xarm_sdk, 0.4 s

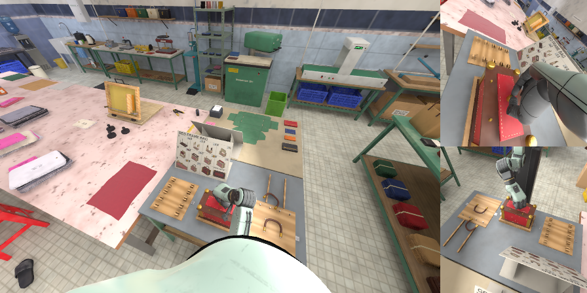R 417 160 156, 0 0 -100, 45 89 0, 0, tips 22 42 129, 25 65 131, 8 52 89, -13 48 80. Base. Head 23 46. Camera 103 31 941, 64 27 -72, 39 -92 0
arm.set_servo_cartesian([417.2, 159.9, 156.5, 179.7, 0.2, 153.4])
arm.set_gripper_position(0)
arm.move_thumb(21.9, 42.4, 129.2)
arm.move_index(25.2, 65.2, 131.5)
arm.move_middle(8.2, 52.5, 89.4)
arm.move_ring(-13.5, 48.5, 79.8)
base.move(0.0, 0.0, 0.0)
head.move(23.0, 45.7)

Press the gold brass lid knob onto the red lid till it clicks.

arm.set_servo_cartesian([416.9, 159.5, 139.4, 180.0, 0.0, 153.5])
arm.move_thumb(21.9, 47.4, 128.2)
arm.move_index(25.5, 62.3, 131.1)
arm.move_middle(8.1, 52.5, 89.6)
arm.move_ring(-13.5, 48.2, 79.4)
